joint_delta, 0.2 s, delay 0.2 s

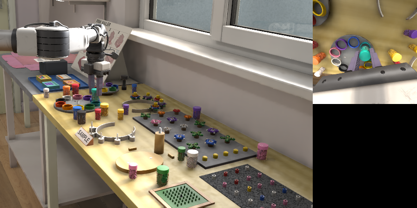R joints 56 90 -93 90 90 -87 33, 788 -115 62, 0 0 -100, 0 -100 0, 29. Torso joints 574. Base. Camera -212 -1168 488, 76 57 -31, 62 -79 5

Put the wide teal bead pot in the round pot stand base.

R499488488496489512497495 T499
